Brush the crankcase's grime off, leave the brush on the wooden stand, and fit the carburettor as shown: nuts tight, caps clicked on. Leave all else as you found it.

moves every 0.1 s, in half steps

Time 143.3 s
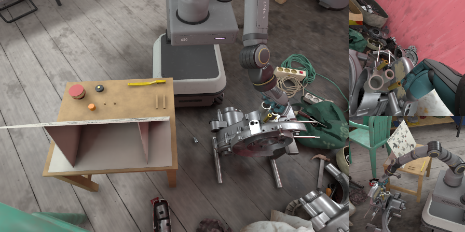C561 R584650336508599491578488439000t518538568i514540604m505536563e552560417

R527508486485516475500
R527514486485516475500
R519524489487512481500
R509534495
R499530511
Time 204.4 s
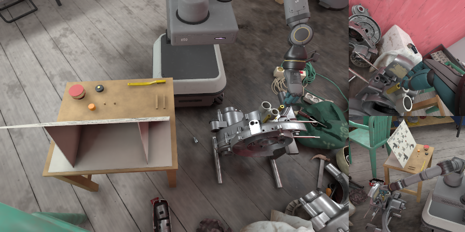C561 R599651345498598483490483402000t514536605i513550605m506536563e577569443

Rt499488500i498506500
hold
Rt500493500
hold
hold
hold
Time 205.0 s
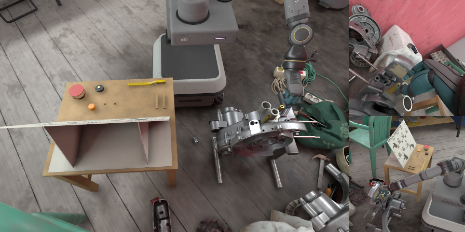C561 R599651345498598483490483402009t513524605i512556605m506536563e577569442

hold
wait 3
R498500499500476500500
R496500498500452500500
R494502499502422501500
R494502499500402500500
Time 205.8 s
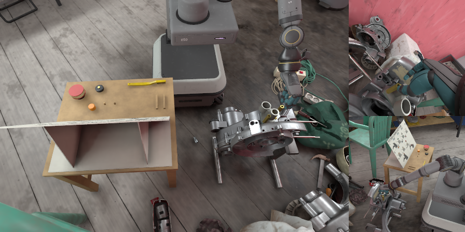C561 R599652345501599483509483402009t513524605i512556605m506536563e573565439

R497500501501390498500e369438389
R500494500499388497500
R504488500498388495500e367482393
R503488499498386495500e399506410
R497496501502392496500
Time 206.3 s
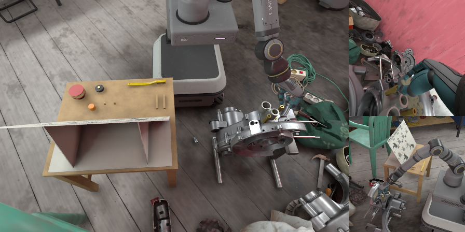C561 R600651345514598487577481439009t513524605i512556605m506536563e550557419

R490508502504404500500
R488522503504426502500
R490536502504454502500
R493538501
hold
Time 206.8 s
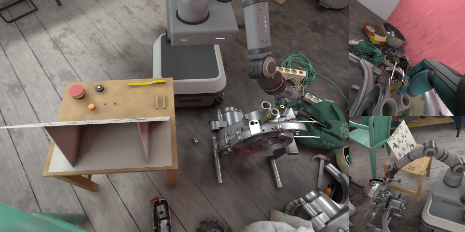C561 R599656345517599495595483474009t513524605i512556605m506536563e546565409

hold
hold
R500500500
hold
hold
R499500502
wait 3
Rt500505499i499501499
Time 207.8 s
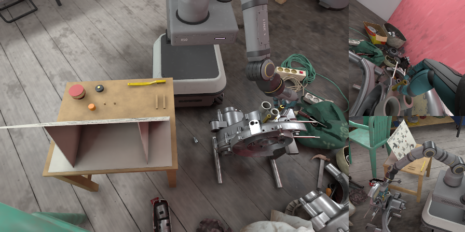C561 R599658345517598496595483474009t513524605i512556605m506536563e546566409

Rt499507499i499499499
hold
Rt500503500i499501500
Rt500499500i499501500
hold
Rt500504499i499502500
Rt501514495i500493497m500500498
Rt502524490i502483493m500500497
Rt503529485i503477489
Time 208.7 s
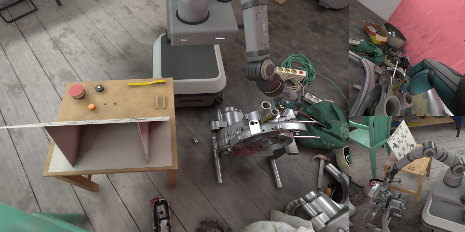C561 R598658345516599496595483474000t513531604i513552602m506536561e546566409

Ri503481491m500500497
Rt503526487i499481492m500500497
Ri494498500
Rm500500497
Ri496499500
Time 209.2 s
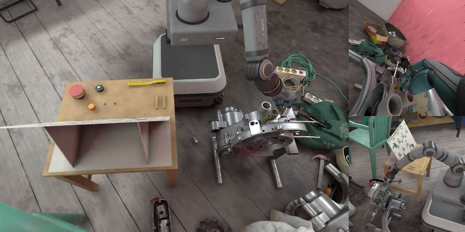C561 R598658346516599496595483474000t509536602i517538598m506536557e546566409

Rt507524488i500494498m500500497
Rt506525487
Rt506526487i500497500
Ri500497499m500501499
R508494497t506524488i500499500
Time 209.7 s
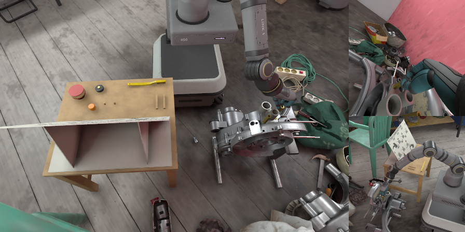C561 R598658346516599496595483474000t510536603i517533597m506536554e546566409

R507480499t505517493i499504503m500501499
R504464500t505513495i498508504
R503464499t506510497i498510505
Rt506508498i498511505
Rt506503500
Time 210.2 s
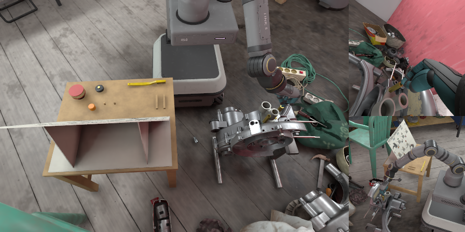C561 R598653346517598496595483474000t507541601i515540600m506538553e546563410

Rt506494503i498511505m499499509
Rt506496503i498508505
Ri498506504
Ri499500502
Ri501495500
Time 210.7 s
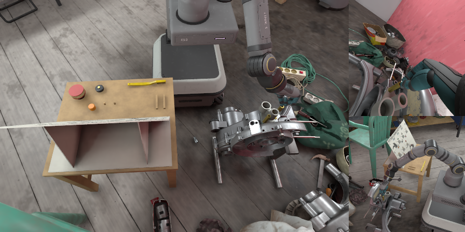C561 R598653346517598496595483474000t512537605i513548606m505536562e546563410

Rt501491500i500503500
Rt500488500i499507499
R500498500i499508499
Rt500494500
hold
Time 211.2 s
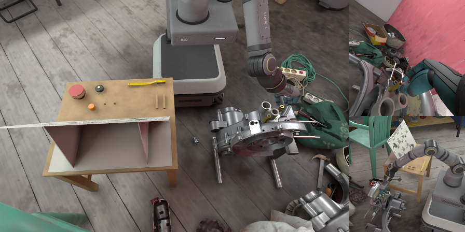C561 R598653346517599496595483474007t512525605i513553605m505537562e546563410

hold
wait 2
R500510500
R501520498500498500500
R504528497
R504528495
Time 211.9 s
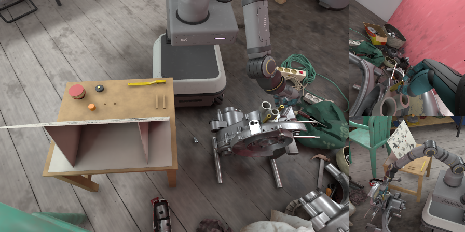C561 R598655345517599496595483475007t513525605i513554605m505537562e546565409

R504520497500498500500
hold
hold
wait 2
Rt500504500i500498500
Rt500506500i500496500
